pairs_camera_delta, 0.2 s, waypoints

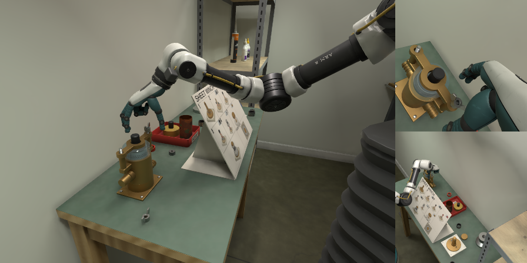R -159 -14 657, 0 91 41, -99 4 -10, 87, tips 15 -4 124, 23 98 125, 6 98 126, -10 40 66, -22 39 60. Base. Camera 434, 1 -91 -41

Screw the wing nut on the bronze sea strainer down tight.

position x=-16 y=+1 z=-3 rotation rx=+0.1 ry=+0.0 rz=+0.1 thumb thumb_x=+0 thumb_y=+0 thumb_z=+0 index index_x=+0 index_y=-1 index_z=+0 middle middle_x=+0 middle_y=+0 middle_z=+0 ring ring_x=+0 ring_y=+0 ring_z=+0 little little_x=+0 little_y=+0 little_z=+0 | base forward=+0 left=+0 turn_left=+0.0
